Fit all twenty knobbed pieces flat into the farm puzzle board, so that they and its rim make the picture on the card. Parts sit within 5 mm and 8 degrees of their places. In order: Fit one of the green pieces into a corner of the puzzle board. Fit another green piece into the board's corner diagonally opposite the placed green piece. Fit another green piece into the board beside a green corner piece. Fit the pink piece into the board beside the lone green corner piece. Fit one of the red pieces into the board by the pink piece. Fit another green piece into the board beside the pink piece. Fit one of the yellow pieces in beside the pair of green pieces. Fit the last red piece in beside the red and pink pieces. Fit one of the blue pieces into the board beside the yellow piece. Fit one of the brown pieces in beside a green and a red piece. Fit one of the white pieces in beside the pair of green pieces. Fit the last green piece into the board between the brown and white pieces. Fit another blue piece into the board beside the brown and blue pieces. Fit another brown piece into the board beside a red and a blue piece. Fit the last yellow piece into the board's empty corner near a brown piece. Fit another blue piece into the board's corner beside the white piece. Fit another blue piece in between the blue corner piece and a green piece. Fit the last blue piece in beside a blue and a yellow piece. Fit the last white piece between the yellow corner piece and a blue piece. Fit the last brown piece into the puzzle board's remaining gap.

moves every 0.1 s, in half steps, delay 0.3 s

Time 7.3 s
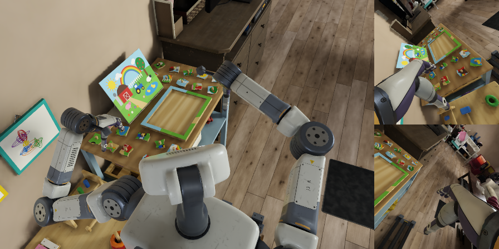C548 R533698456500600500544500590096t515488623i521606624m504606625r487607622l472604602e578666374 L418720429500600500456500410096t515512623i521394624m504394625r487393622l472396602e375730361

hold
Lm500502500
Li498500500m500519499r500511501l500502501
Li496500500m500544485r500542494l502524507
Li495500500m501556462r502564467l506554496
Lm502542456r503552448l507562468
Li498500500m502519468r502525456l504538454
Lm501504487l502512462
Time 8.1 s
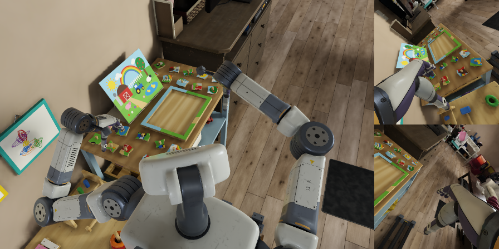C548 R533698456500600500544500590096t515488623i521606624m504606625r487607622l472604602e578666374 L418720429500600500456500410086t515512623i518395624m504427618r487421620l473410608e375730361

Lm501501494r500500495l500500484
Lm500500495r500499495l501500495
Rm500498500
Ri498500500m500481499r500489501l500498501
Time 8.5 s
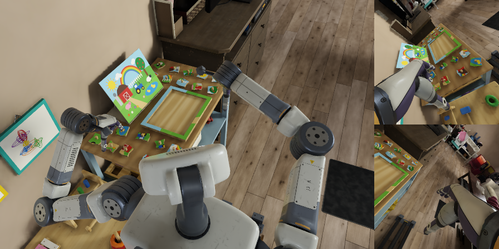C548 R533698456500600500544500590096t515488623i521606624m504606625r487607622l472604602e578666374 L418720429500600500456500410072t515512623i516395624m506456579r490461571l478461563e375730361

Ri496500500m500456485r500458494l502476507 Ll500500499
Ri495500500m502444462r502436467l506446496
Rm502458456r503448447l507438468
Ri498500500m502481468r502475456l504462454
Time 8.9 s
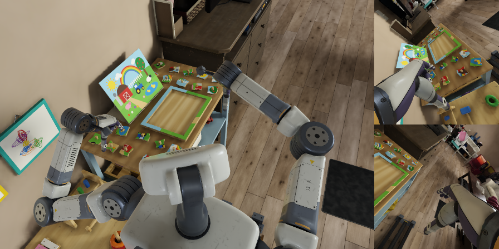C548 R533698456500600500544500590092t515488623i519606624m504585623r487591622l472598605e578666374 L418720429500600500456500410072t515512623i516395624m506456574r490460567l479461560e375730361

Rl502488462
Rm500499494l500500484
Rm500500495r500501495l501500495
hold
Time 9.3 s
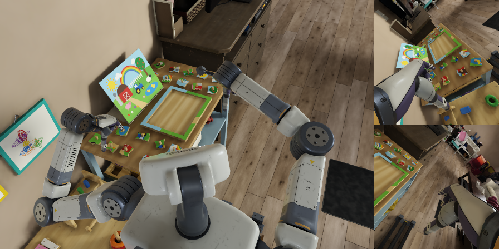C548 R533698456500600500544500590071t515488623i516605624m506543579r490539571l478539565e578666374 L418720429500600500456500410072t515512623i516395624m506457574r490460566l479461560e375730361

R496506500500500504500
R488512497498500513500l500500499
R480520495496498522500
R472526493496498531500
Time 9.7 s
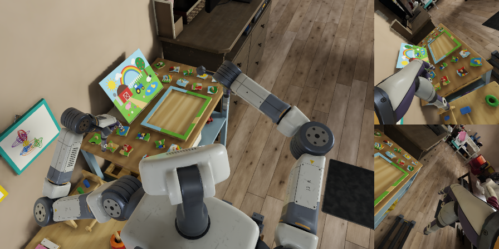C548 R533698456499600500544500590072t515488623i516605624m506543574r490540567l479539560e579667374 L418720429500600500456500410072t515512623i516395624m506457574r490460566l479461560e375730361

R465530490495498539500e524534496
R458532487492500549500e527538495
R453528482490502559500e533550491
R449524478488504567500e536566488
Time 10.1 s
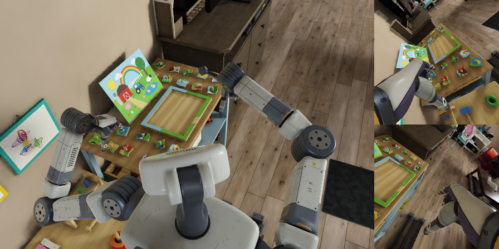C548 R528702455484599498543509590072t515488623i516605624m506543574r490540566l479539560e581670374 L418720429500600500456500410072t515512623i516395624m506457574r490460566l479461560e375730361

R449514476486508577500e537574487
R453502473482512584500e541576479
R460488472479516592500e541586473
R473472472474518596500e540592466
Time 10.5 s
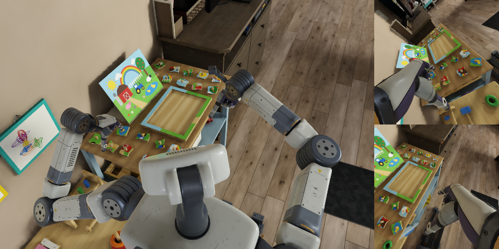C548 R517706451447584492536531588072t515488623i516605624m506543574r490540566l479539560e586680372 L418720430500600500456500410072t515512623i516395624m506457574r490460566l479461560e375730361

R492458474469522603500e544596454
R519444478464526609500e544598445
R549438481460530612500e540606435
R579436487457532615500e536608424
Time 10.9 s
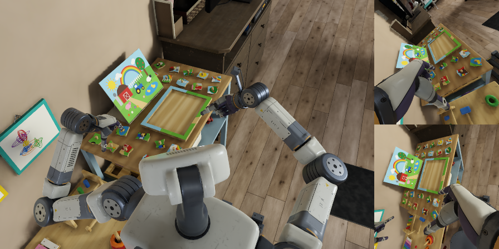C548 R508701445407537491516561578072t515488623i516605624m506543574r490540566l479539560e594696367 L418720429500600500456500410072t515512623i516395624m506457574r490460566l479461560e375730361

R609440490453532619500e534602414
R641452492450532620500e530598404
R667470488448532619500e525592395
R689492483445532620500e521586386
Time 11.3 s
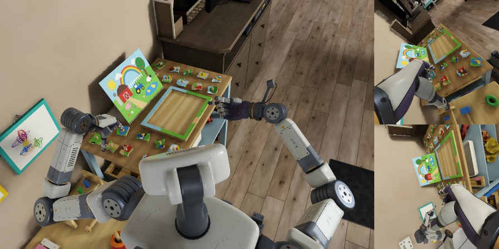C548 R519686443407464511477578559072t515488623i516605624m506543574r490540566l479539560e602715356 L418720430500600500456500410072t515512623i516395624m506457574r490460566l479461560e375730361

R704516475445532622500e516578377
R711540465445530620500e511568373
R706562452447528617500e509554369
R697582438450528616500e505542367
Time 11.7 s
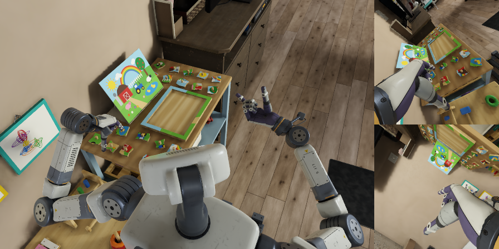C548 R559680442472420553427553542072t515488623i516606624m506543574r490540566l479539560e609735330 L418720430500600500456500410072t515512623i516395624m506457574r490460566l479461560e375730361

R678596427451528612500
R659608416454528611500
R639612407456528607500
R616612400458530602500
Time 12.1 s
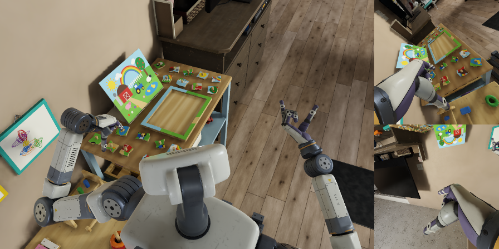C548 R595693434532442575412511545072t515488623i516605624m506543574r490540566l479539560e611741311 L418720429500600500456500410072t515512623i516395624m506457574r490460566l479461560e375730361

R598608396460532598500e498480393
R582600393463534597500e497474403
R569590387464536596500e498468411
R557576385468538591500e500462420
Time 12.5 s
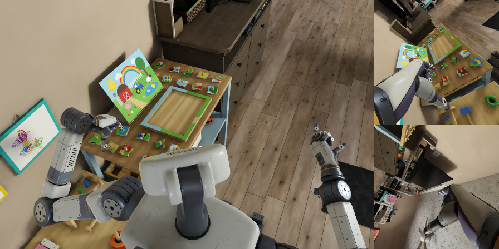C548 R624719413568510573434466567072t515488623i516606624m506543574r490540566l479539560e612740282 L418720429500600500456500410072t515512623i516395624m506457574r490460566l479461560e375730361

R542562387471540586500
R530546395471540579500
R514532405474538569500
R504520416477536562500e505460462
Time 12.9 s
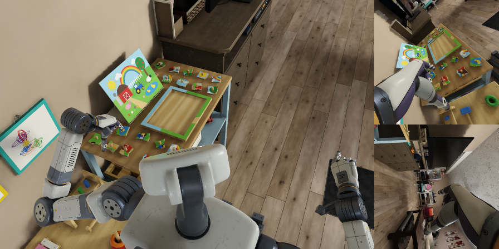C548 R635736393562559552472454584072t515488623i516605624m506543574r490540566l479539560e612735269 L418720429500600500456500410072t515512623i516395624m506457574r490460566l479461560e375730361

R494514424479532554500e504462469
R488508432480528548500e507460472
R483504439480524542500e506466478
R483500448483522536500e506468483
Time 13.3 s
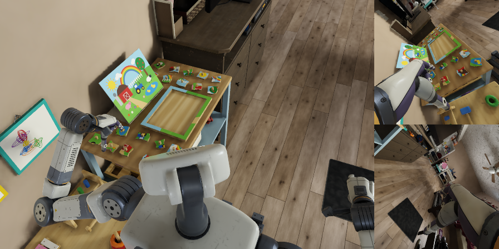C548 R636743372534591525517468593072t515488623i516606624m506543574r490540566l479539560e612725257 L418720430500600500456500410072t515512623i516395624m506457574r490460566l479461560e375730361

R481498456484518530500e507472486
R481498465486516524500e507474490
R483498470489512519500e505478494
R486498478491508514500e503484495
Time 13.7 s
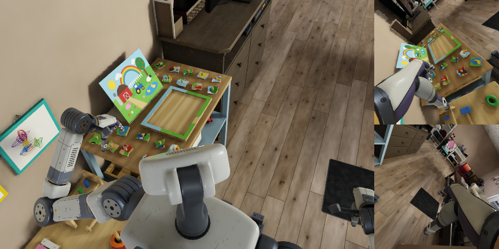C548 R632744362515598513535483592072t515488623i516606624m506543574r490540566l479539560e612721254 L418720429500600500456500410072t515512623i516395624m506457574r490460566l479461560e375730361

R492498485493506510500e504488497
R494498493
hold
hold
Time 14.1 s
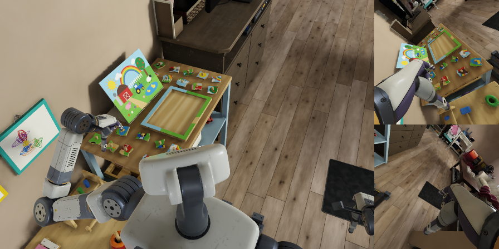C548 R628744356503600504544495590072t515488623i516605624m506543574r490540566l479539560e613717252 L418720429500600500456500410072t515512623i516395624m506457574r490460566l479461560e375730361

hold
B500500501
B502500505
B505500511
B508500519
B511500526
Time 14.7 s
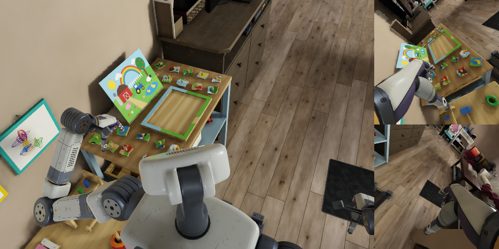C548 R628743356502600504544496590072t515488623i516605624m506543574r490540566l479539560e614716253 L417720429500600500456500410072t515512623i516395624m506457574r490460566l479461560e375730360

B514499533
B518499539
B521499545
B524497552
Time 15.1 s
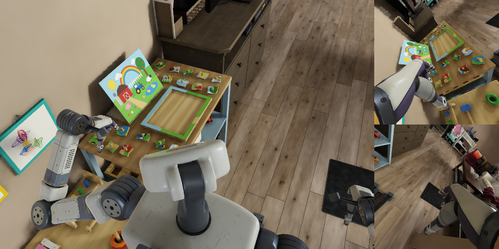C548 R626743368502600504538496592072t515488623i516605624m506543574r490540566l479539560e619716265 L412720428500600500462500408072t515512623i516395624m506457574r490460566l479461560e374730356

B528496558
B531495563
B534492568
B536489572
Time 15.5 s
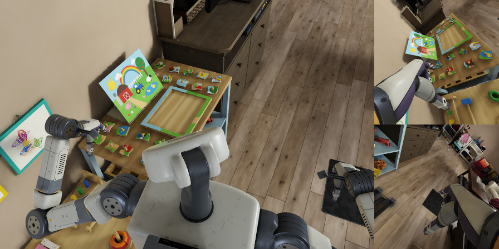C548 R622743390501600504528496596072t515488623i516606624m506543574r490540566l479539560e626716285 L402720425500600500472500404072t515512623i516395624m506457574r490460566l479461560e373730350

B539487575
B541484579
B542481582
B542478584
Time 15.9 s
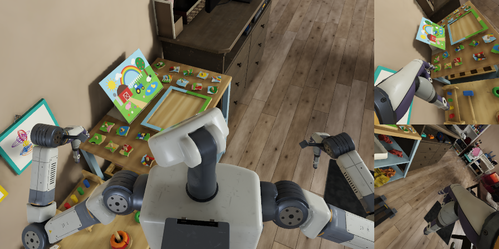C548 R610743430501600504506496600072t515488623i516606624m506543574r490540566l479539560e638716335 L388720416500600500494500400072t515512623i516395624m506457574r490460566l479461560e376730335

B542474587
B541470588
B541467589
B538466588
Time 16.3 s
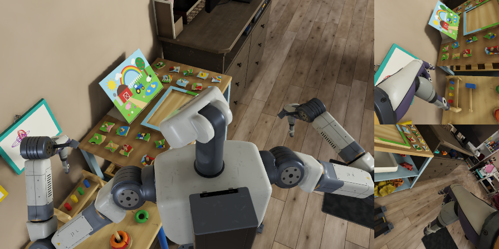C548 R592743471500600504482496598072t515488623i516606624m506543574r490540566l479539560e642716385 L379720404500600500518500402072t515512623i516395624m506457574r490460566l479461560e388730322

B535464587
B532462587
B529461585
B525461584
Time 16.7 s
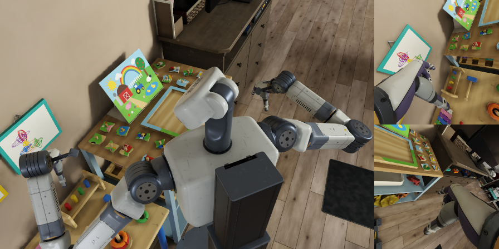C548 R571744503499600504460496592072t515488623i516606624m506543574r490540566l479539560e640716425 L378720390500600500540500408072t515512623i516395624m506457574r490460566l479461560e403730314

B521462579
B518463576
B515464573
B511467569
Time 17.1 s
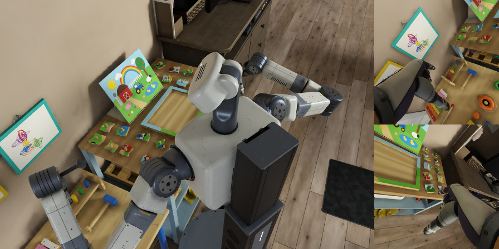C548 R541744532498600503437496577072t515488623i516606624m506543574r490540566l479539560e628716480 L387720371500600500564500423072t515512623i516395624m506457574r490460566l479461560e435730303

B509470564
B507472560
B504476553
B503479547
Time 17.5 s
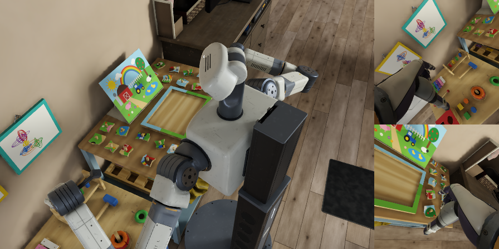C548 R517744545497600503422496562072t515488623i516606624m506543574r490540566l479539560e613716512 L400719356500600500578500438072t515512623i516395624m506457574r490460566l479461560e461730299

B502482541
B501485534
R500500500 B501488528
B500491521
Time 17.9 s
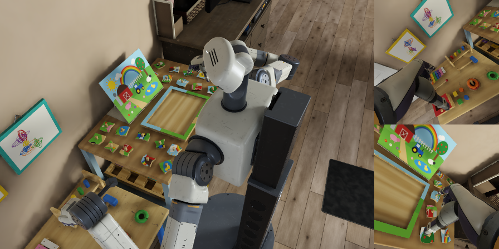C548 R501743549497600502414496551072t515488623i516606624m506543574r490540566l479539560e604716527 L411719345500600500586500449072t515512623i516395624m506457574r490460566l479461560e476730298

B500494514
B500497507
hold
hold
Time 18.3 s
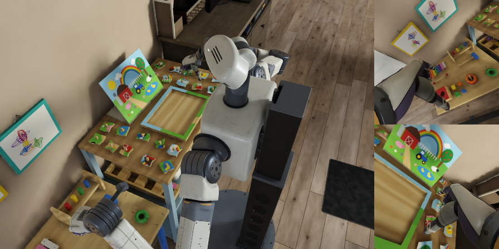C548 R491744550496600502410496543072t515488623i516606624m506543574r490540566l479539560e595716537 L420720339500600500590500457072t515512623i516395624m506457574r490460566l479461560e489730298

hold
Le495508506
Le487516514
Le480524519
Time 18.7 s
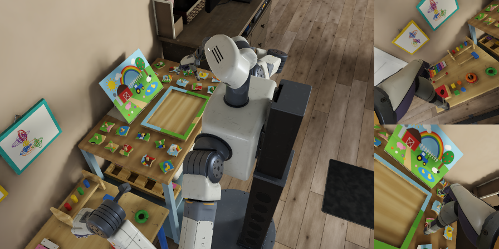C548 R490743550496600502410496543072t515488623i516606624m506543574r490540566l479539560e595716537 L420720338500600500591500457072t515512623i516395624m506457574r490460566l479461560e490730297

Rt500504501i500496501 Lt500496501i500504501e476526522
R502502501500502500500t500512501i500489501 L497504512t500488501i500511501e474524523
R506502501500506500500t500511501i500488501 L493506525501498503500t500489501i500512501e481516517
R513508502500514500500t500513500i500486500 L484514552501496503500t500487500i500514500
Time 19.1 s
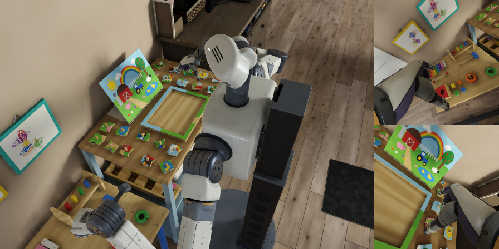C548 R490743550496600502410496543072t515488623i516606624m506543574r490540566l479539560e595716537 L420720339500600500590500457072t515512623i516395624m506457574r490460566l479461560e488733300

R518510504500518500500t500512500i500487500 L478520576500494504500t500488500i500513500
R524514505500524500500t500513500i500487500 L469526603500492504500t500487500i500513500
R528516507500526500500t500514500i500487500 L465530621502492505500t500486500i500513500
R528518507500526500500t500512500i500488500 L464530622503492504500t500488500i500512500
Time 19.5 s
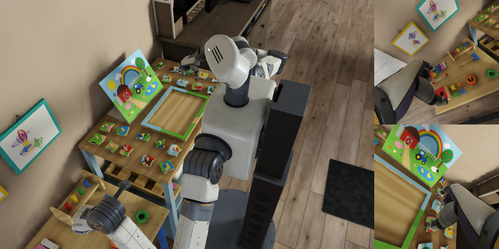C548 R491744550496600502411496546052t515500624i516592625m506543574r490540566l479539560e595718536 L419721343499600501591501459052t515500624i516408625m506457574r490460566l479461560e484736303

R526516506500524500500t500510500i500488500 L467530617504494502500t500490500i500512500
R522514504500522500500t500509500i500489500 L470528605502494501500t500491500i500511500e421428498
R521512503500518500500t500509500i499496500 L476526593502494501500t500491500i500504500e423442512
R521512503500518500500t500508500i499496500 L477522586502494501500t500492500i499504500e424466530
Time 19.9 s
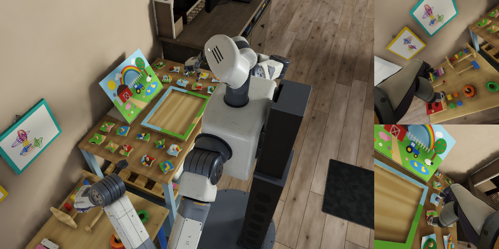C548 R496747552497600503420496560028t515516624i516575625m506543574r490540566l479539560e598722532 L412726364497600501593503463028t515484624i516425625m506457574r490460566l479461560e475728301

R521510503500518500500t500501499i500496499 L476524588502494501500t500499499i500504499r500500499
R524514505500522500500t500503500i500497500 L470528605502492501500t500497500i500503500
R526516506500524500500t500503499i500496499r500500499 L470534625502492501500t500496499i500503499
R531520506500528500500t500499500i500501500r500501500 L468536638500492500500t500501500i500499500
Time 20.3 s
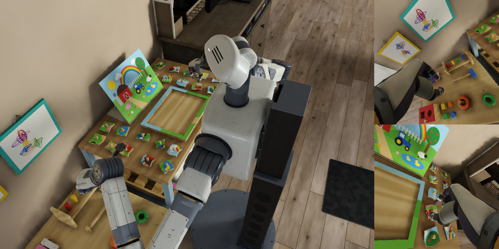C548 R501749552497600503429496570013t515527625i515567625m506543574r490540566l479539560e600725529 L407732383497600501594503467013t515473625i516433625m506457574r490460566l479461560e460717303

R531518506500528500500t500501500i500498500 L470536638499492502500t500499500i500501500
R531518506500528500500t500499501i500501501 L472536635499492502500t500501501i500498501
R531516506500528500500t500502500i500499500 L471536632502492501500t500498500i500501500
R531518506500528500500t500501500i500501500e508510484 L473538633502492501500t500499500i499500500
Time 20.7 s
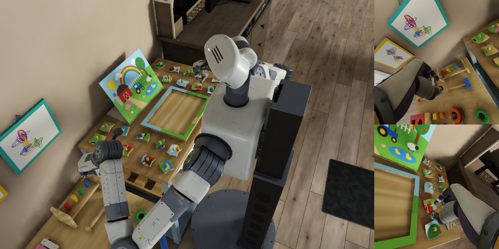C548 R506753553497600503443496582009t515529624i515563625m506543574r490540566l479539560e602730523 L401739409497600501596503473009t515471624i516437625m506457574r490460566l479461559e441731333

R531518506500528500500 L472538635500492500500
R530518507500526500500 L474538634499492502500
R530516507500526500500 L474538634502490501500
R531512506500528500500 L477540633502490501500e501490620
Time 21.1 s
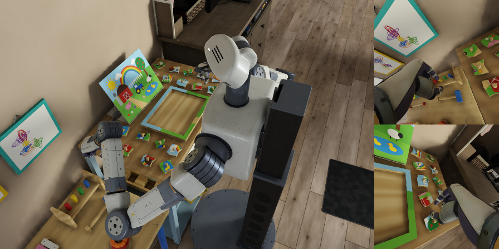C548 R512756555498600504460496591009t515530624i516563625m506543574r490541566l479539560e604732519 L395746435497600501597503478009t515470624i515436625m506457574r490460566l479461559e435736359

R529508505500528500500 L479540634502492501500
R526508506500524500500 L479540634502492501500
R522512504500522500500 L480538632502492501500
R518516504500516500500 L483532620502492501500
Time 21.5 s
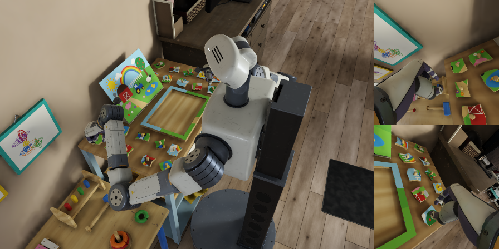C548 R518759556499600504475496597009t515530624i516564625m506543574r490541566l479539560e604734516 L391752458497600500598503483009t515470624i515436625m506457574r490460566l479461559e434736378

R510516502498512499500 L486528600502494501500e516452596
R504510500 L490526573502494501500e508452568
L491520547e502460543
L495514520
